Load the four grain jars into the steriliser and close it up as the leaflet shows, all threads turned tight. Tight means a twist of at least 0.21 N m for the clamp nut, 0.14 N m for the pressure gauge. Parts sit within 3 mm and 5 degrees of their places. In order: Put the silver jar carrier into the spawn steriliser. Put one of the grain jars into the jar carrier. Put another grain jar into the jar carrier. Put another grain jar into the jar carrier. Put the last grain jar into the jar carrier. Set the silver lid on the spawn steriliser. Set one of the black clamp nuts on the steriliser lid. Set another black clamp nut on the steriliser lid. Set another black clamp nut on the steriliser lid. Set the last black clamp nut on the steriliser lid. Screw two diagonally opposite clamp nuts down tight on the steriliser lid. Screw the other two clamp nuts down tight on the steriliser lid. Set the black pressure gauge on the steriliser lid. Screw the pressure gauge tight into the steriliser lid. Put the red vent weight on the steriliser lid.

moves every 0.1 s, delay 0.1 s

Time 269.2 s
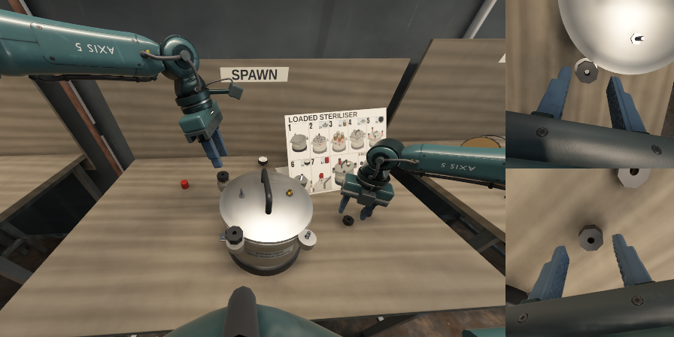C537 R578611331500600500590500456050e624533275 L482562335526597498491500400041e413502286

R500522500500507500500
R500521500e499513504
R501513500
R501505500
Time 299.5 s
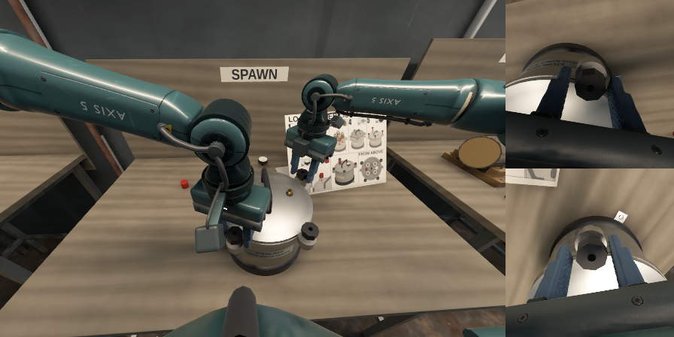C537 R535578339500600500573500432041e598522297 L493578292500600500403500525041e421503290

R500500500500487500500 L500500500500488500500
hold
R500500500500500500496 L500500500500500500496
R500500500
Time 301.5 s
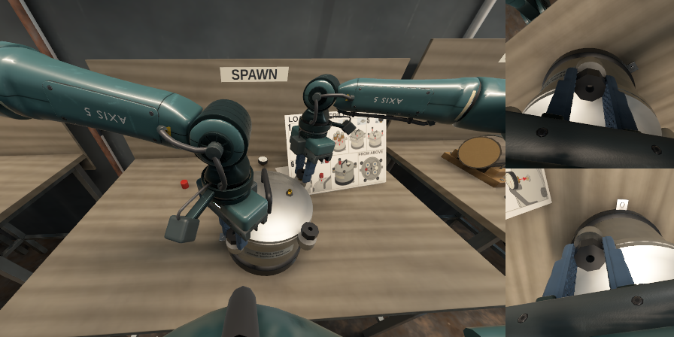C537 R536578339500600500523500403029e598520297 L493578292500600500434500575029e419508293

R497500502500555500500 L501500500500555500500
R497500502500555500500 L501499501500555500500
R497500502500555500500e495490498 L501499501500555500500e499512505
R498500503500555500500 L501499501500554500500
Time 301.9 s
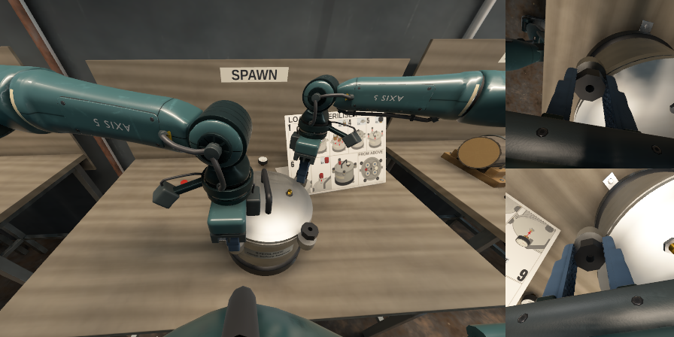C537 R536579338500600499447500415029e597517296 L493578292500600500507500600029e418515296

R498500503501555500500 L501499501500555500500
R498500503501555499500 L501499501500555500500
R498500503501555499500 L501499501500555500500e500511504
R498500503501555500500 L500499501500555500500
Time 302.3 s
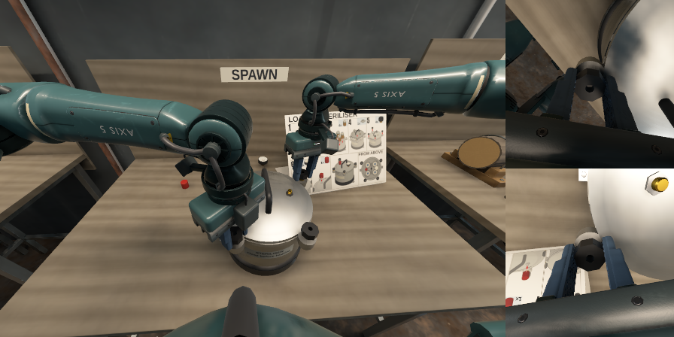C537 R536578338500600499403500477029e596513295 L493578292500600500575500566029e418520298

R499500503501555500500e494488497 L500499501500555500500
R499500503500555499500 L500499501500554500500
R499500503500555499500 L500499501500554500500e501507502
R499499503500555499500 L500499501500554500500
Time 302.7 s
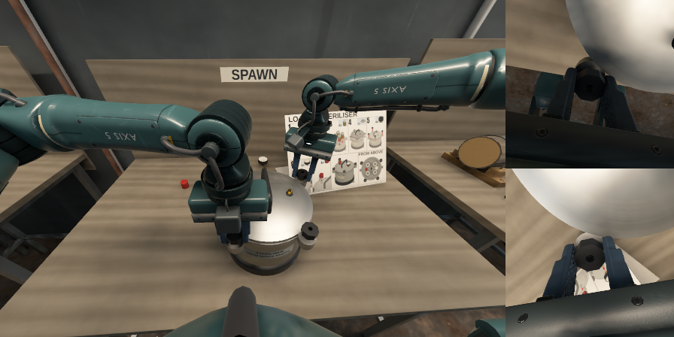C537 R536578338500600499415500553029e595509294 L493578292501600500600499493029e418525299

R500499503500554499500 L500499501500554500500
R500499503500555499500 L500499501500554500500
R500499502500555499500 L500499501500554500500
R500499502500555499500e489486496 L500499501500554500500
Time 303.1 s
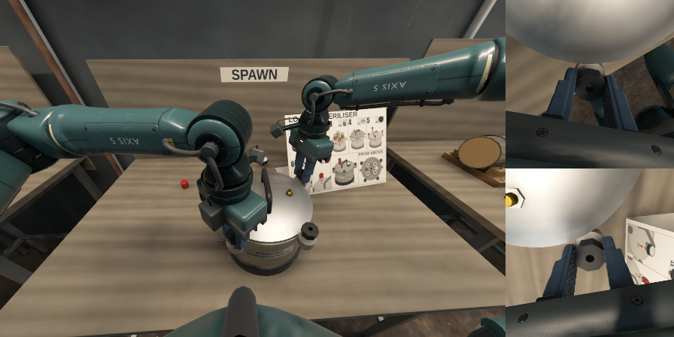C537 R535579339500600500478500597029e593505293 L493578292501600500565500424029e418530300

R500499502499551499500 L500499501500551500500e502504501
R500499501500533499500 L500499501501532500500
L500499501501512500500
R500499501500503500500
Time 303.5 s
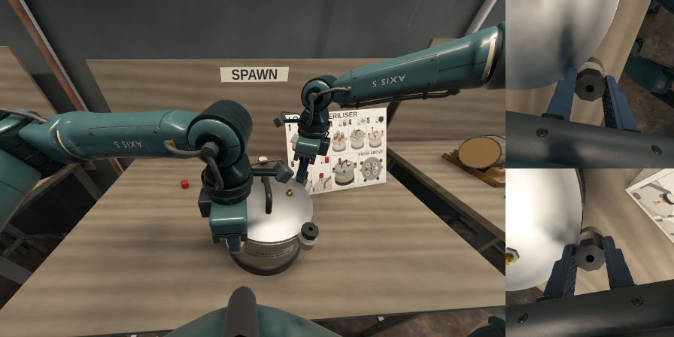C537 R536579339500600500542500591029e589500291 L493578292500600500505500400029e419532301

hold
R500499501500500500512 L500499501500499500512
hold
hold
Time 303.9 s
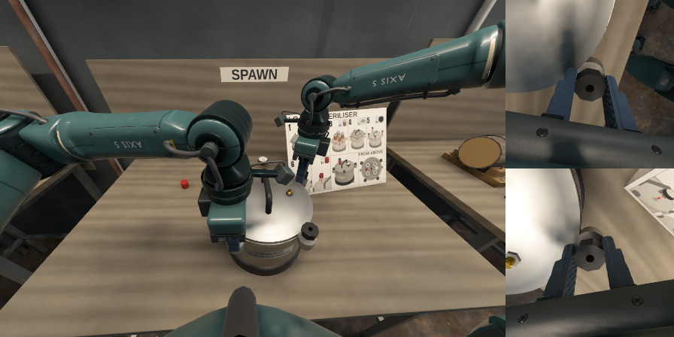C537 R535578339500600500544500590032e589500291 L493578292501600500503500400034e419532301

hold
R500501500500497500500 L500500500500497500500
R500501500500479500500 L500500500500478500500
R500500500500459500500 L500500500500458500500
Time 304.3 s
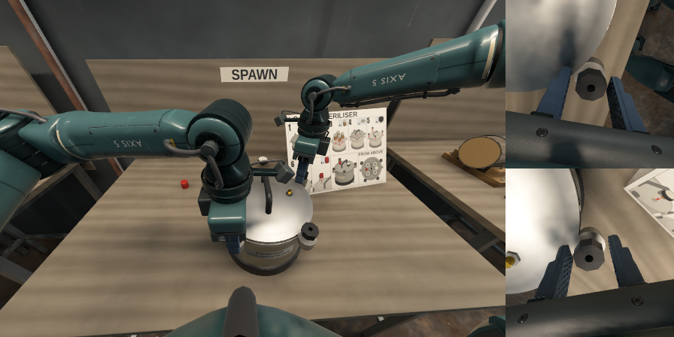C537 R535578339500600500543500590041e589500291 L493578292501600500505500400041e419532301

R500500500500448500500 L500500499500449500500
R500500500500446500500 L500500500500446500500
R500500500500446501500 L500500500500446500500
R500500500500446501500e506509502 L500500500500446500500e499488497
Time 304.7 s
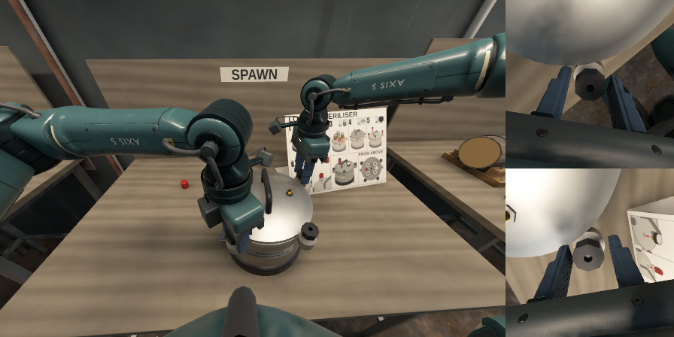C537 R535578339501600500477501597041e592505293 L493578292501600500566500425041e419530300

R501500500501446501500 L500500500500446500500
R500500500501446501500 L500500500500446500500
R500500500500446500500 L500500500499446500500
R500500500500446500500 L501500500500446499500e499487496
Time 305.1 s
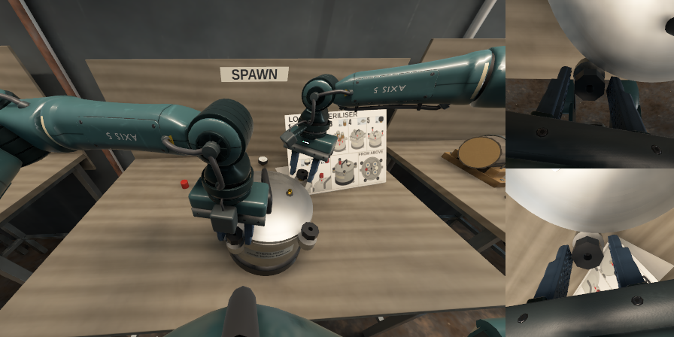C537 R535578339500600500415500552041e595510294 L493578292500600500600500494041e418525299

R500500500500446500500 L500500500500446500500
R500500500500446501500e502506502 L500499500500446500500
R500500500500446501500 L500500500500446500500
R500500500501446501500 L500500500500446500500
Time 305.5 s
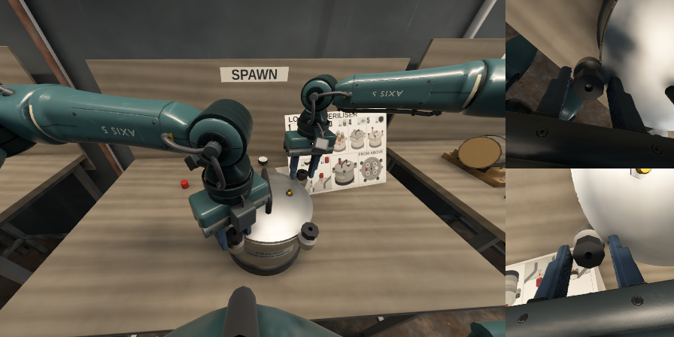C537 R535578339500600499403500477041e596513295 L493578292500600500575500566041e418520298

R500500500501446501500 L500500499500446500500e500486495
R500500500500446500500 L500500500500446500500
R500500500500446500500 L500500500500446500500
R500500500500446500500e501505501 L500500500500446500500
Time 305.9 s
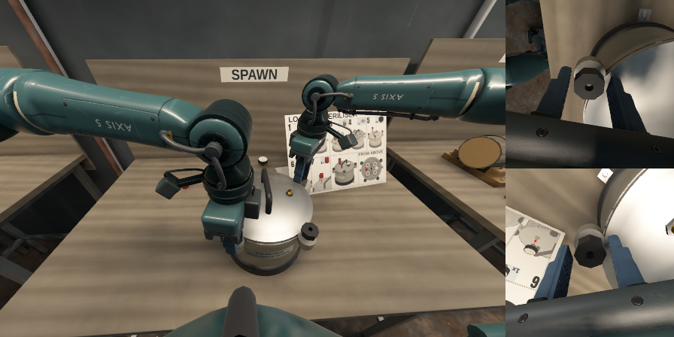C537 R535578339500600500447500415041e597517296 L493578292500600500506500600041e419515296

R500500500500446501500 L501500500500447500500e502484493
R500499500500446501500 L500500500500446500500
R500500500500446501500 L500499500500446500500
R500500500500446500500 L500500499500446500500
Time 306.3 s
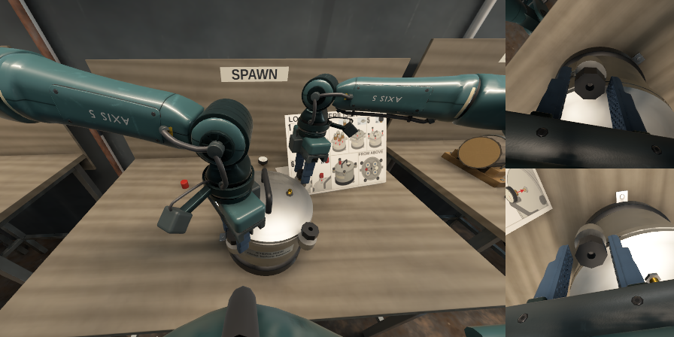C537 R535578339500600500523500403041e598520297 L493578292500600500433500575041e420508293

R500500500500446500500e501504501 L500500500500446500500
R500500500501450500500 L500500500500450500500
R500500500500468501500 L500500500500468500500
L500500500500488500500
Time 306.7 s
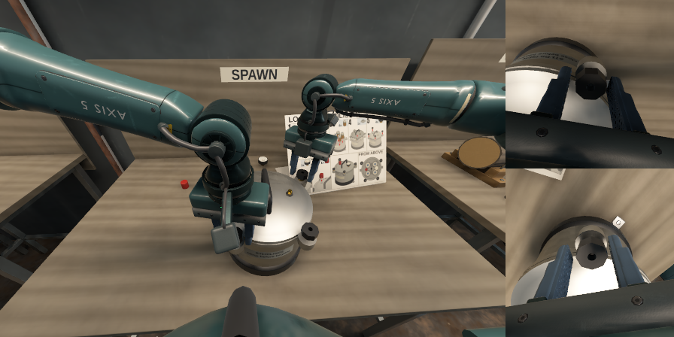C537 R535578339500600500584500446041e598522297 L493578292500600500400500507041e421503290

R500500501500498500500
R500500500500500500496 L500500500500500500496
hold
R500500500500500500496 L500500500500500500496
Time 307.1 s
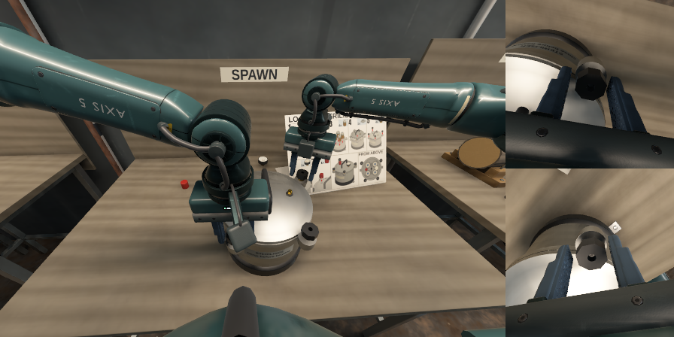C537 R535578339500600500590500456039e599523297 L493578292500600500400500496041e421502290

R500500500500500500496 L500500500500501500496
R500500500500500500496
R500500500500500500496 L500500500500500500496
R499500500500500500496
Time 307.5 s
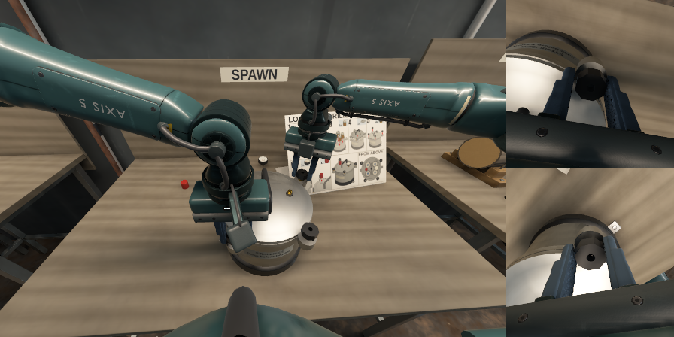C537 R536578339500600500590500456031e599523297 L493578292500600500400500497033e421502290

L501500500500500500496
hold
R499500501500500500496 L501500500500500500496
R499500501500503500500 L501500500500503500500
R499500501500519500500 L501500500500521500500e499504502
R499500501500537500500 L501500500500542500500
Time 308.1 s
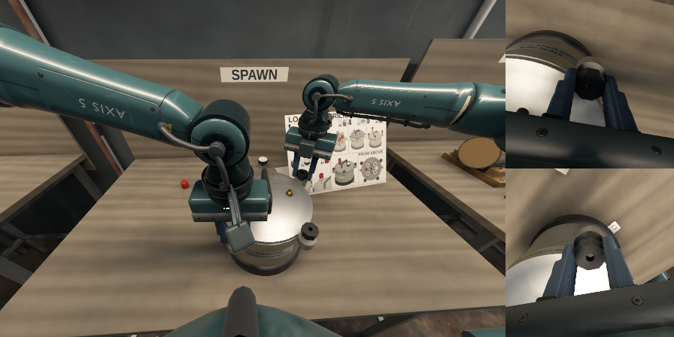C537 R536578339500600499588500452029e599523297 L493578292500600500400500501029e421502290

R498500501500545499500e498493499 L501500500500552500500
R498500501500547499500 L501500500500554500500
R498500501500547499500 L501500500500554499500
R498500501500548500500 L501500500500554499500e497514506
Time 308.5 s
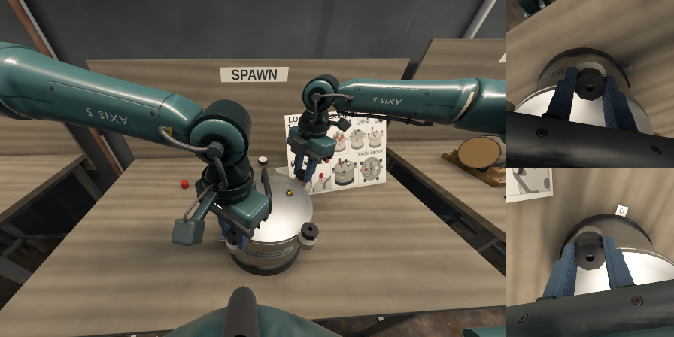C537 R536578339500600500542500409029e598521297 L493578292500600500426500568029e420507293

R498500501500548500500 L501500500500554500500
R498500502500548500500e496491499 L501500500500554500500
R498500502500547500500 L501500501500554499500
R498500502500548500500 L501500501500555499500
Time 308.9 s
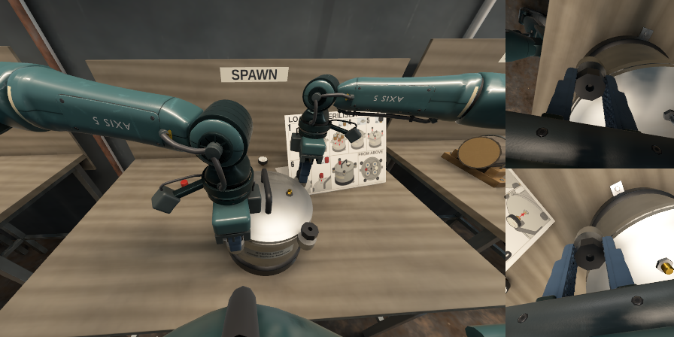C537 R536578339500600500475500403029e598519296 L493578292500600500495500600029e419513295

R498500502500548500500 L501499501500554500500e499513505
R498500503500547499500 L501499501500554500500
R498500503500547499500 L500499501500554500500e499512504
R498500503500548500500 L500499501500554500500
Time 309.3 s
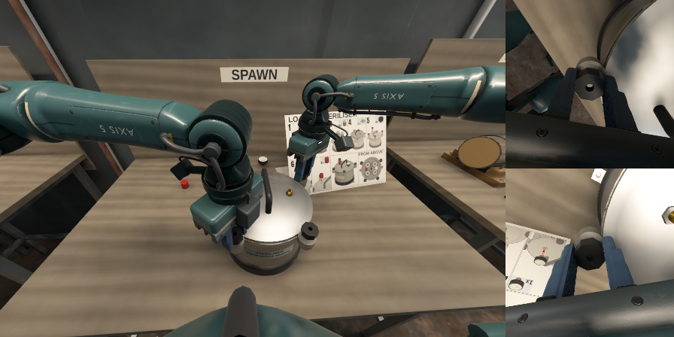C537 R536578338501600499420500440029e597516296 L493578292500600500567500574029e418519298

R498500503501547500500e496490498 L500499501500553500500e500509503
R498500503501547500500 L501499501500553500500
R499500503501548500500 L501499501500554500500
R499500503501548499500 L500499501500554500500
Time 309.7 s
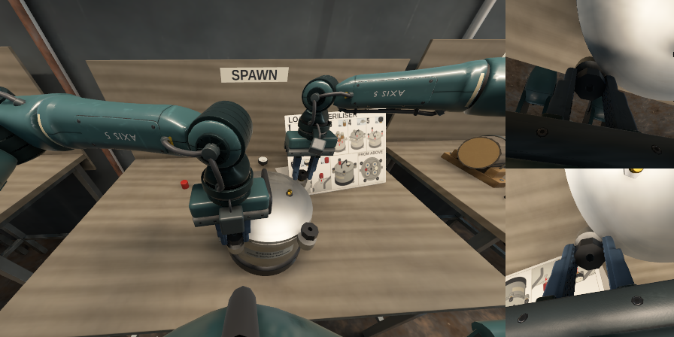C537 R536579338500600499400500504029e596513295 L493579292500600500600500506029e418524299

R499500503500548499500 L500499501500554500500e501509502
R499500503500547499500 L500499501500552500500
R499500503500543499500e494489497 L500499501500546500500
R499500503500539499500 L500499501500539500500
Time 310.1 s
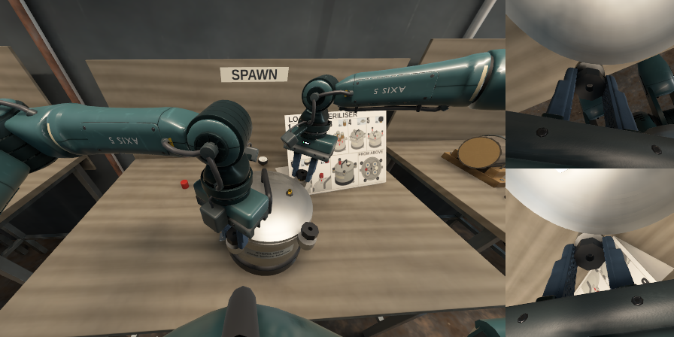C537 R535578338500600499424500565029e595510294 L493578292501600500576500435029e418529300

R500500503500533499500 L501499501500532500500
R500500503500528499500 L501499501500528500500
R499500502501525499500 L500499501500524500500
R499500502501521500500 L499499500500520500500
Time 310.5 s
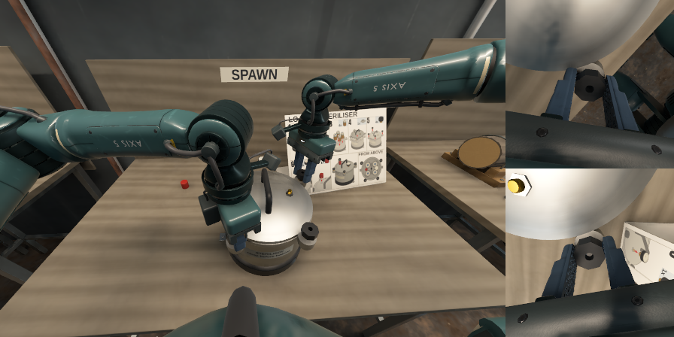C537 R536578339500600499458501591030e593507293 L493578292501600500541500409031e419532301

R498500502500513500506 L499499500500513500506
R499500502500506500500
hold
hold
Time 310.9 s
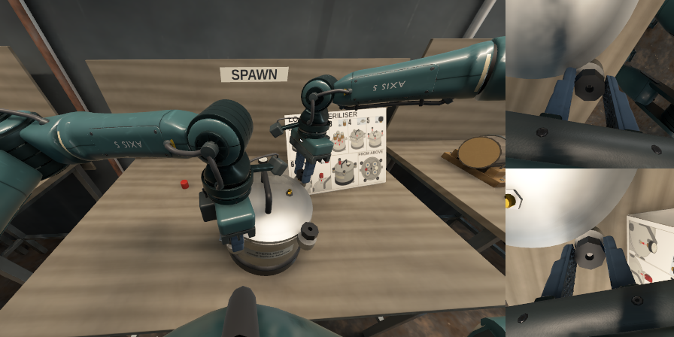C537 R536578339500600499472501596031e592506293 L493578292501600500528500404031e419533301

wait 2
R498500502500502500513 L499499501500501500513
hold
R500500500 L500500500500500500500
hold
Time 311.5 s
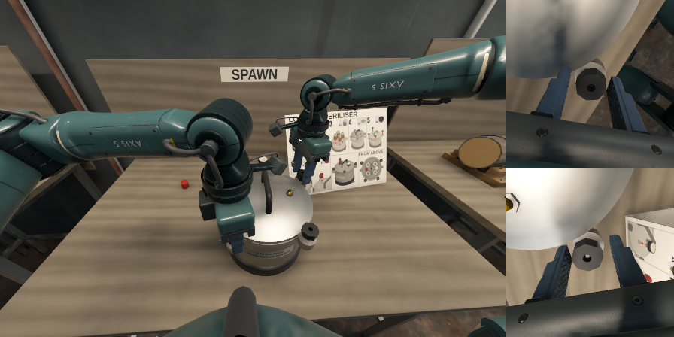C537 R535578339500600499473501596044e592505293 L493578292501600500527500404044e419533301

hold
hold
R500485500 L500487500500497500500e501488498
R500469500 L500475500500490500500
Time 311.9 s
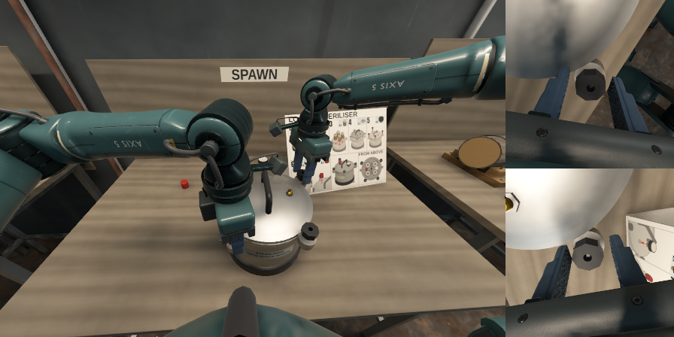C537 R535578339500600499473501596044e592505293 L493578292501600500528500404044e419533301

R500462499 L498473500500475500500
R500465499 L496479500500460500500
R500478500 L493482502500453500500
L491485502500451500500e490480490
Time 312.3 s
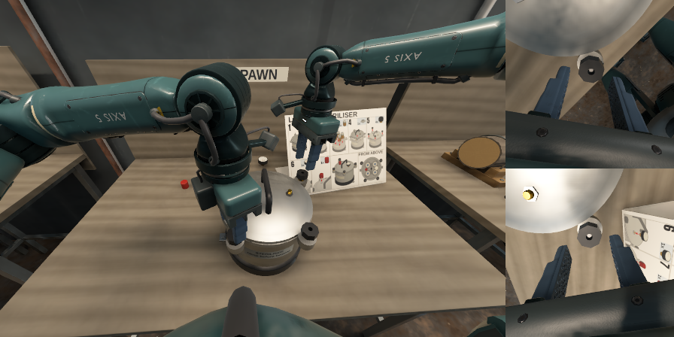C537 R536565339500600500474501596044e592501290 L493568292501600500558500419044e418525299

R500500500500499500500 L488488503499451500500e487481488
L485490504499451500500
L483492504500451500500
L481494504500451500500
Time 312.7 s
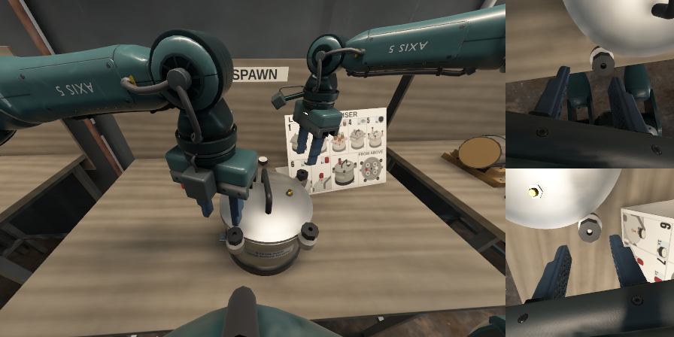C537 R535563339500600500473500596044e592500289 L488563294501600500597499477044e413517294

L479496505500451500500e480490484
L478497506500451500503e480489482
L478497505500452500500e481491482
L478497505500452500500e481493482
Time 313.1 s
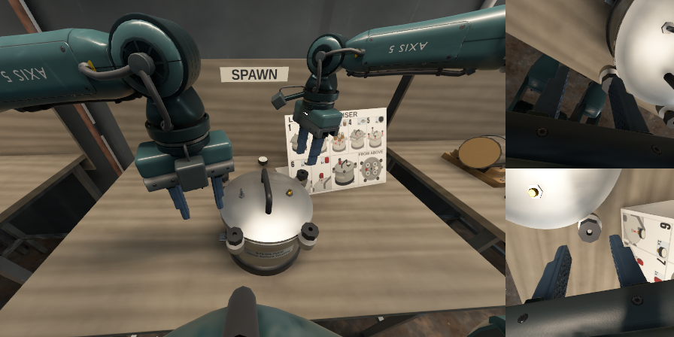C537 R535563339500600500473500596044e592500289 L479561296501600500589499546047e405513288

L477497505500451500500e482494482
L477497505500451501500e483495483
L477497506500451501500e484495483
L478497506500452500500e485496482
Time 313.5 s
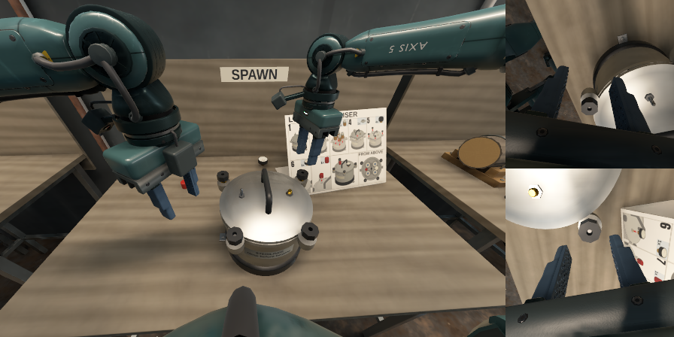C537 R535563339500600500473500596044e592500289 L469559298500600500536500593047e397511280

L478497505500451500500e485496481
L478497505500451500500e486497482
L478497506500451500500e487498483
L477497506500451500500e488499483
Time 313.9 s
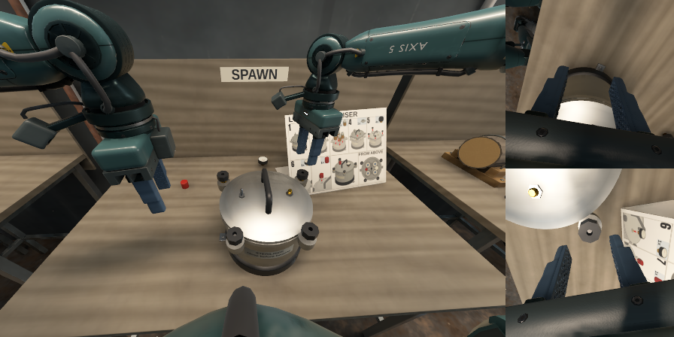C537 R535563339500600500473501596044e592500289 L460558300500600500467500594047e390509272

L477497505500451501500e489499483
L478497505500453501500e490499485
L480497505500457501500e492500487
L483498504500464500500e493500489
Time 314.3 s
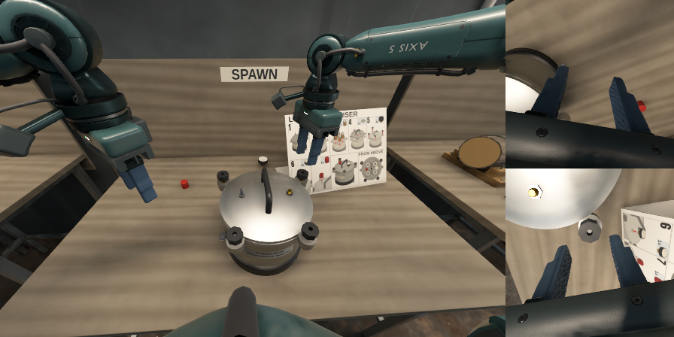C537 R535563339500600500473501596044e592500289 L450557302500600500413500550047e385509265

L491499502500479500500
L497499501
hold
hold
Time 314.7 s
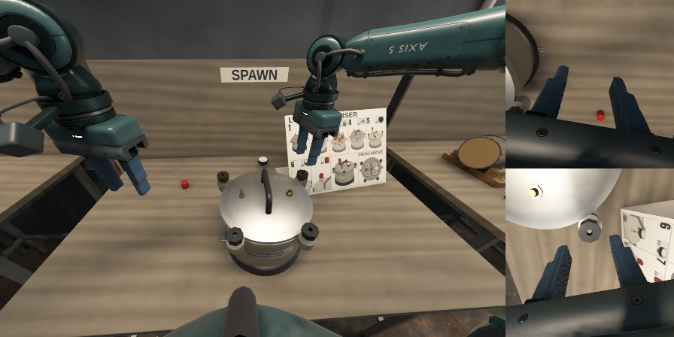C537 R535563339500600500473500596044e592501290 L446557304500600500402500518047e383509262

B500500499
B500500492
B500500479
B501500464
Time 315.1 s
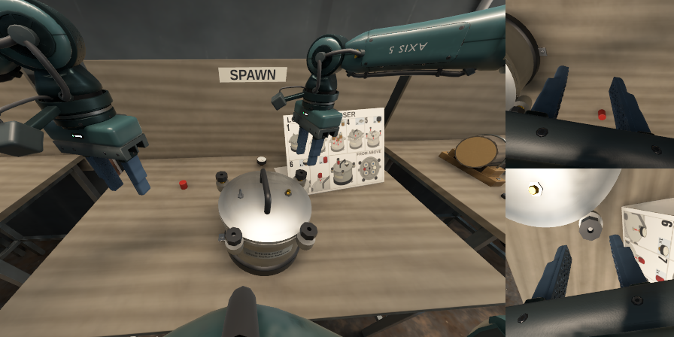C537 R536563339500600500473501596044e592501290 L446556304500600500402500518047e383509262

B501500450
B501500440
B501499432
B501499427
